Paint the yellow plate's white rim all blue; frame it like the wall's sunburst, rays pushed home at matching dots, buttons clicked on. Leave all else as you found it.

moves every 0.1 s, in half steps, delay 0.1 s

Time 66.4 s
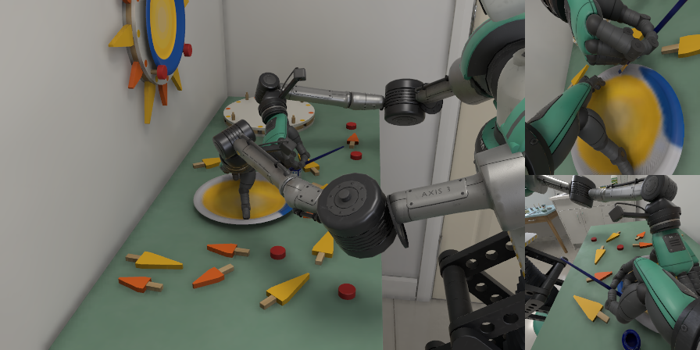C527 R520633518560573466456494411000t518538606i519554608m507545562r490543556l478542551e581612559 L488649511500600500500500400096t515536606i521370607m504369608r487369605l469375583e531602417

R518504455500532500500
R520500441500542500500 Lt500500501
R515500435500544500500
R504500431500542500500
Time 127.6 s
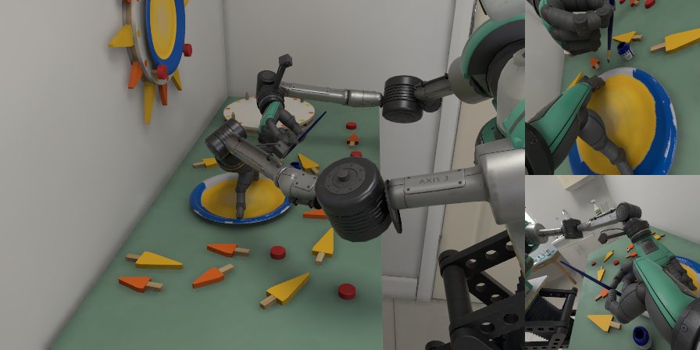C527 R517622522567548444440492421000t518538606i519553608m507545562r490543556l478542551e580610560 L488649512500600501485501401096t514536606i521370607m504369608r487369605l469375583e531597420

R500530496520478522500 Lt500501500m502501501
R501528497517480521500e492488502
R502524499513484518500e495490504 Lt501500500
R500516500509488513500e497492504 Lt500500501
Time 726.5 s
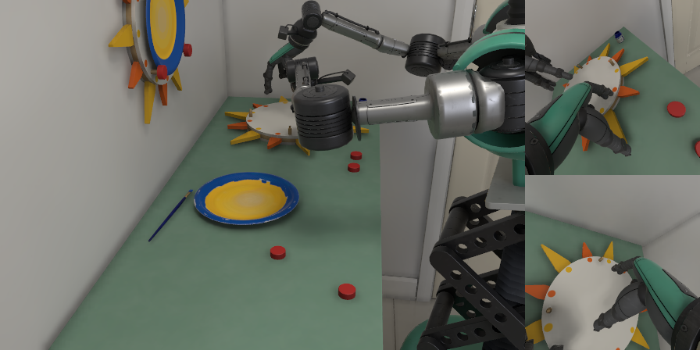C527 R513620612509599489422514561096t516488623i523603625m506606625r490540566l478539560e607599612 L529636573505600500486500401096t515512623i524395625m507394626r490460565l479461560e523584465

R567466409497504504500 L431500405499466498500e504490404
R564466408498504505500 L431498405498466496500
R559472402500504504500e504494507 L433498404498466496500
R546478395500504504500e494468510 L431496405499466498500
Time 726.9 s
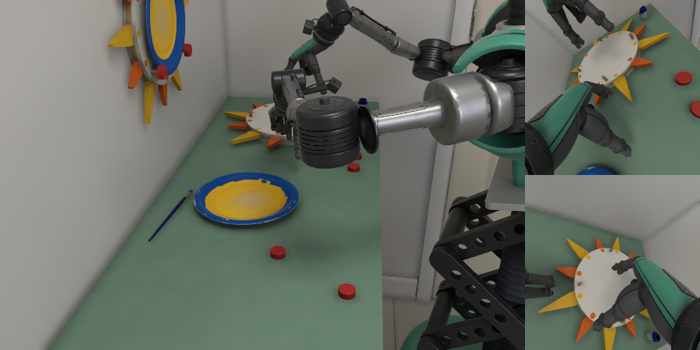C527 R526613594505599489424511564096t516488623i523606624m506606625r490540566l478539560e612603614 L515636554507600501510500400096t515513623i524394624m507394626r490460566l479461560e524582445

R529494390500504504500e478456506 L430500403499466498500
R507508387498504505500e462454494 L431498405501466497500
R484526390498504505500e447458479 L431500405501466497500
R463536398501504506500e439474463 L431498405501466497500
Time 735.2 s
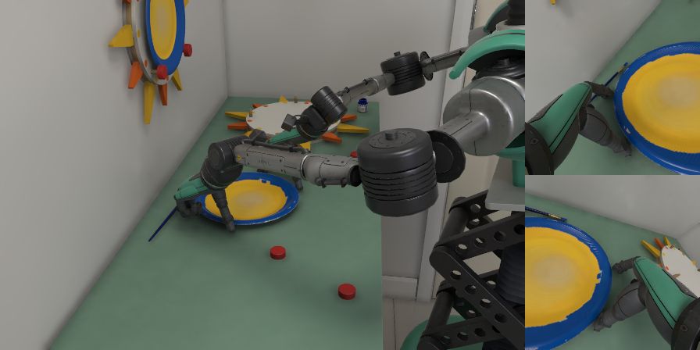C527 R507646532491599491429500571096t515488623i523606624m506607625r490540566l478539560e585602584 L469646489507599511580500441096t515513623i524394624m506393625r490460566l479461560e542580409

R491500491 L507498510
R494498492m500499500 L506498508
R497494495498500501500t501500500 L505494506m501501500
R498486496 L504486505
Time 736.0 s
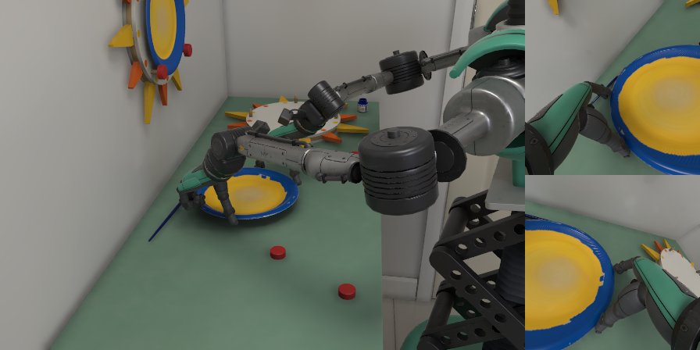C527 R505642531491599491430500571096t513487622i522605624m506606625r490540566l478539560e583601582 L470642491507599510581500441096t513513622i522393624m507394625r490460566l479461560e542580409

Rt505502501 L502498504
Rt505503501
Rt505503501 Lt505499500i503502500
R501492497t506504501 L504494503i503503500
R501470497 L503472505
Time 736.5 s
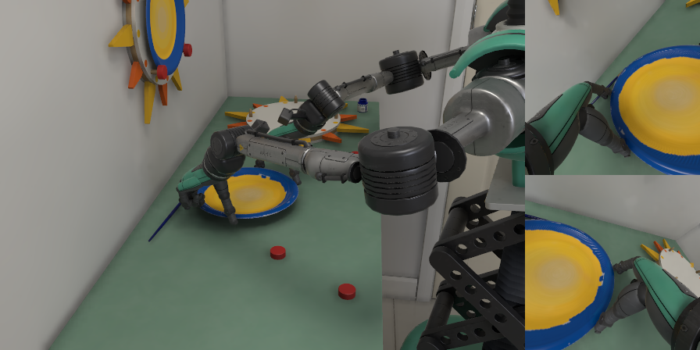C527 R505642531491599491430500571096t514486622i523605624m506606625r490540566l478539560e583601582 L470642491508599510581500441096t514513623i523394624m507394625r490460566l479461560e542579409

R502448499500502500500i503501499 L503450510500502500500t505499501i503503501
R504436509500504500500t506504501 L504436522500504500500t503498501i503506502e494482505
R510442524500504500500t506503501 L510440538500506500500t504498501i502507502
R517460552498504501500t506500500e515484544 L518460565502506499500t506498501i502508503
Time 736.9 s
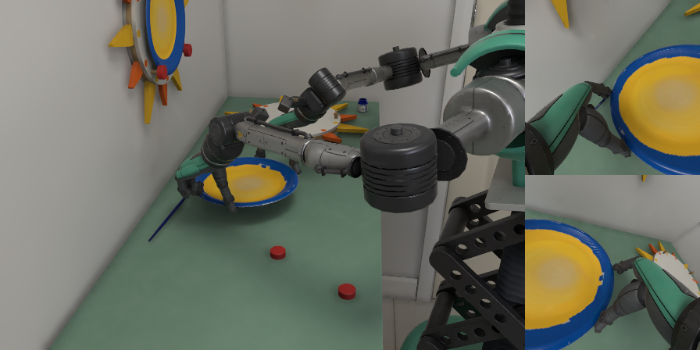C527 R506634531491599491430500572096t514487622i524605624m506606625r490540566l478539560e583598583 L470634492507599510580500440096t514513623i524394624m507394625r490460566l479461560e542578409

R524482571498504501500t506498499e527494560 L523484584i502509503
R524494582t506497499e536500565 L524496595500506500500i502510503
R524498582500504500500t506498500i502502499e541504560 L524498595500506500500t506496501i502510502
R526498581t506498500e544502558 L526498594i502509502
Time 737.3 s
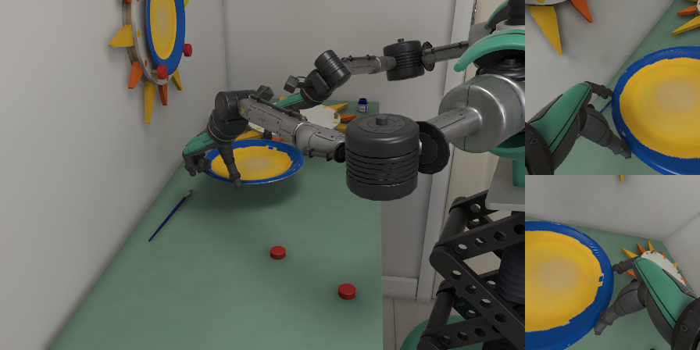C527 R510629544490599491432500573096t514484620i524604625m506606625r490540566l478539560e588596594 L473629505508599510579500438096t515515622i523398625m507394625r490460566l479461560e537577415

R526498581499504498500i502504498e545500556 L528498593502504499500t505494502
R526498581499504498500e549500554 L527500596502506499500t507493503i502508502
R524498582500504500500e550498551 L525498597
R526498581500504500500t506501501i502505498e553498550 L526498594500504500500t505492503i501508502
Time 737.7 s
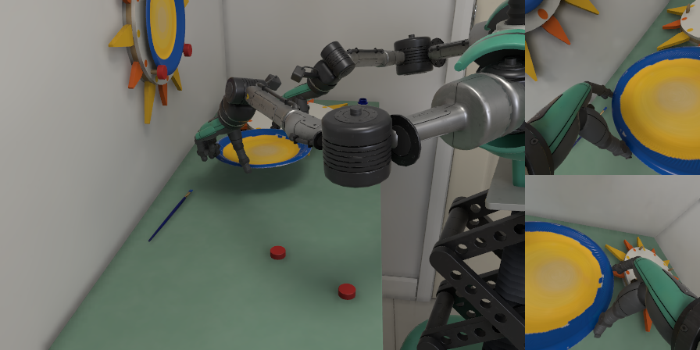C527 R515629561491599491434500575096t514482619i524604625m506606625r490540566l478539560e597597605 L477629523508599510577500436096t515515622i524400626m507394625r490460566l479461560e530578426

R526498581498504501500e554496547 L526498594500504500500
R526498581500504500500 L526498594500504500500t505492502
R525500583500504500500 L527500596502504499500t505492502
R524498582500504500500i502503498 L527498596503504501500i501506501
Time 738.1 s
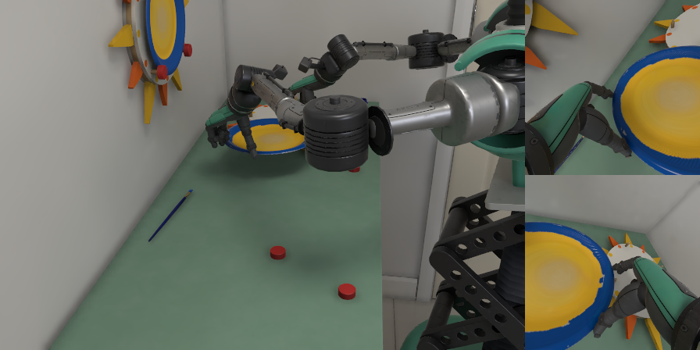C527 R521629577490599492436500577096t514482620i524606624m506606625r490540566l478539560e608596615 L482629541509599509575499434096t516513623i524401626m507394625r490460566l479461560e525579439

R524498582500504500500i502503498 L528498593503504501500t504494502i501505501e489498577
R528498584500504500500t498504502i499501499 L522498590501504502500t498502500i500492498
R530498583500504500500t496505503i499501500 L521498588500504500500t496505499i499488497
R528500584500504500500e557484526 L523502587500504500500t496505498i499489497
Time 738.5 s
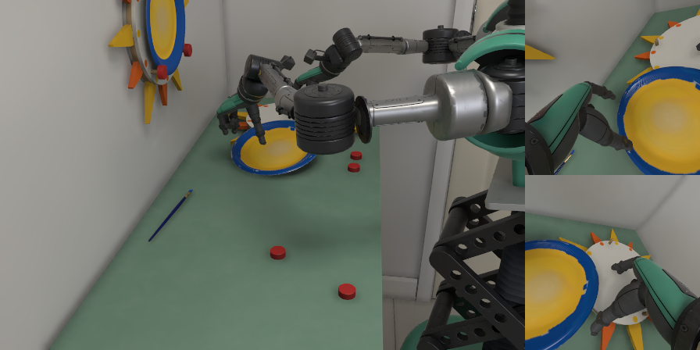C527 R526629594490599492438500578096t519483620i525605625m506606625r490540566l478539560e619595621 L486629559509599510573500432092t519507625i525405627m507394625r490460566l479461560e522579455

R528500584500504500500 L521500588
R528500584500504500500 L521500588501504502500
R527500583500504500500t499500500 L523498589
R527498583500504500500 L523498589500504500500e523496587
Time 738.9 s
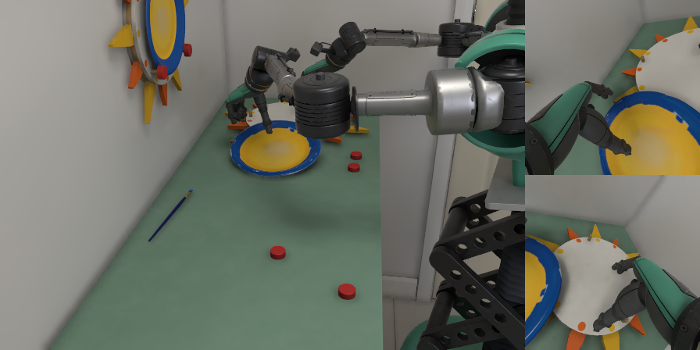C527 R531629611490599492440500580096t516487623i524606624m506606625r490540566l478539560e631592626 L491629577509599509571499430096t516511623i524395624m507394625r490460566l479461560e524580472

R526498581500504500500 L521498588500504500500e530494588
R524500577500504500500 L518500582
R523504569 L517504572501502502500
R517514549500502500500 L514514551501502502500
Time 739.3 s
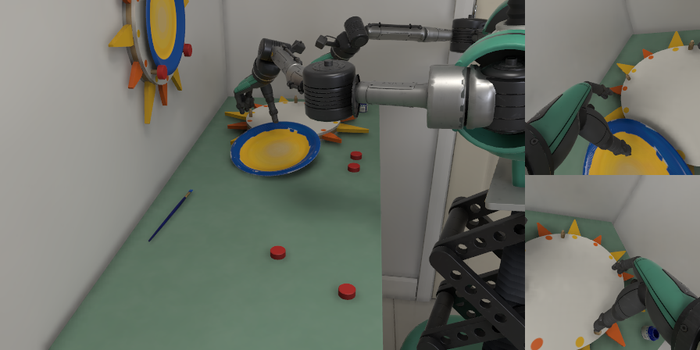C527 R536629627490599492442500582096t515487623i524606624m506606625r490540566l478539560e639590628 L495629594510599508569499428096t515512623i524394624m507394625r490460566l479461560e529579490

R510524529 L508524530
R503532510 L502532513
R501532502 L499532503
R499520498 L500520500
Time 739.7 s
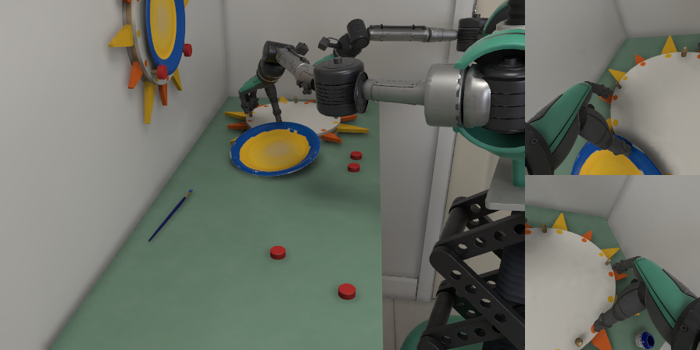C527 R538634634490599492443501582096t515487623i524606624m506606625r490540566l478539560e643590628 L497634602510599508569499427096t515512623i524394624m507394625r490460566l479461560e534581498

hold
R502500499 L502502499
hold
hold
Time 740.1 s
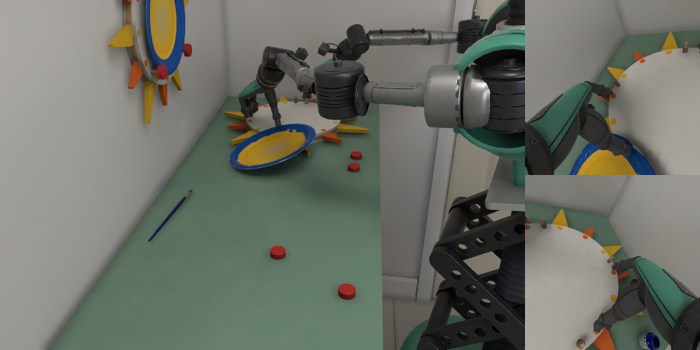C527 R538636634489599492443500582096t515487623i524606624m506606625r490540566l478539560e643591628 L497636602510599508569500427096t515512622i524394624m507394625r490460566l479461560e535583498

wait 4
Lt501499500
Lt502498500
Lt502496500
Lt502496501
hold
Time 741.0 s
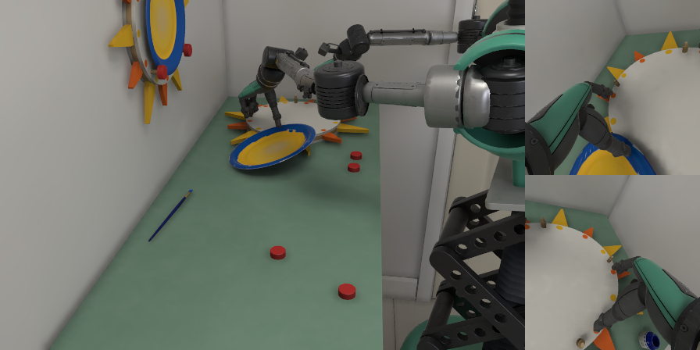C527 R538636634489599492443500582096t515487623i524606624m506606625r490540566l478539560e643591628 L497636601510599508569499427096t515511622i524394624m507394625r490460566l479461560e535583498

hold
hold
hold
hold
Lt503497501
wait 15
Lt503497500
hold
hold
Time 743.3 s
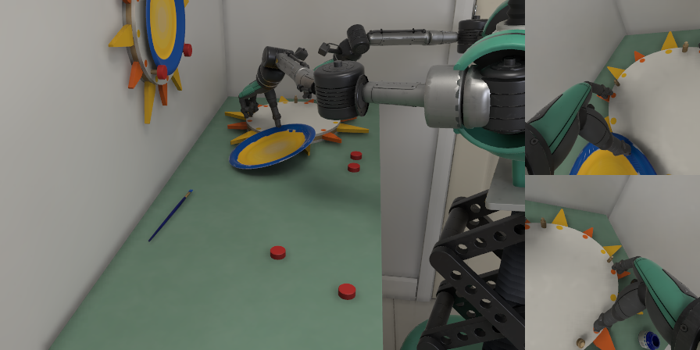C527 R538636634489599492443500582096t515487623i524606624m506606625r490540566l478539560e643591628 L497636601510599508569499427096t515511623i524394624m507394625r490460566l479461560e535583498

hold
Lt503498501
Lt503498501
hold
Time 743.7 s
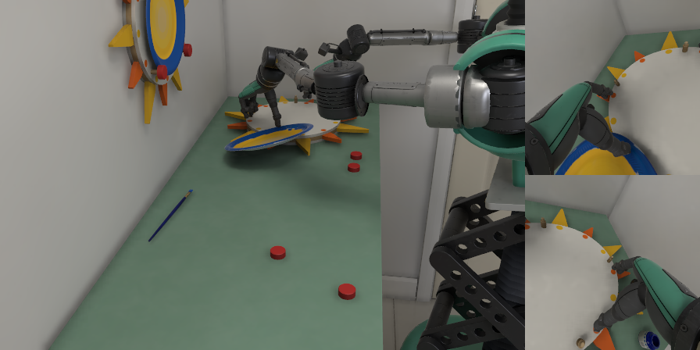C527 R538636634489599492443500582096t515487623i524606624m506606625r490540566l478539560e643591628 L497636601510599508569499427096t516510622i524394624m507394625r490460566l479461560e535583498

hold
hold
hold
Lt502499500
